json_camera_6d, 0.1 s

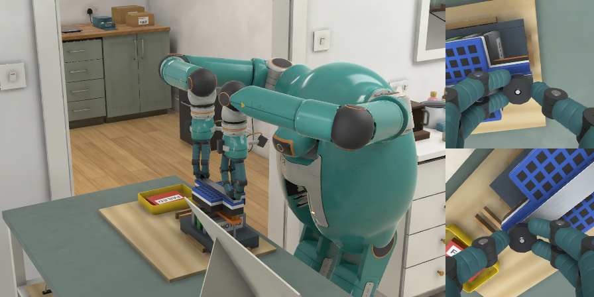R -50 57 1761, 1 95 32, -15 32 -94, 18, tips 0 -18 145, 12 16 146, -12 18 147. L 30 102 1632, 2 94 33, 33 31 -89, 18, tips 0 18 145, 12 -16 146, -12 -17 146. Base. Camera 797, 0 -95 -32
{"right": {"position": [-0.050, 0.057, 1.761], "rotation": [0.989, 0.040, -0.142, -0.147, 0.320, -0.936], "gripper": 0.018, "thumb": [0.000, -0.018, 0.145], "index": [0.012, 0.016, 0.146], "middle": [-0.012, 0.018, 0.147]}, "left": {"position": [0.030, 0.102, 1.632], "rotation": [0.945, -0.121, 0.305, 0.328, 0.306, -0.894], "gripper": 0.018, "thumb": [0.000, 0.018, 0.145], "index": [0.012, -0.016, 0.146], "middle": [-0.012, -0.017, 0.146]}, "base": [0.000, 0.000, 0.000]}

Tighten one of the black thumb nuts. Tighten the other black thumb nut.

{"right": {"position": [-0.049, 0.057, 1.761], "rotation": [0.862, 0.157, -0.482, -0.507, 0.281, -0.815], "gripper": 0.003, "thumb": [0.000, -0.002, 0.139], "index": [0.012, 0.005, 0.142], "middle": [-0.012, 0.004, 0.141]}, "left": {"position": [0.028, 0.101, 1.632], "rotation": [0.999, -0.002, -0.044, -0.041, 0.325, -0.945], "gripper": 0.003, "thumb": [0.000, 0.006, 0.140], "index": [0.012, -0.007, 0.143], "middle": [-0.012, -0.007, 0.143]}, "base": [0.000, 0.000, 0.000]}
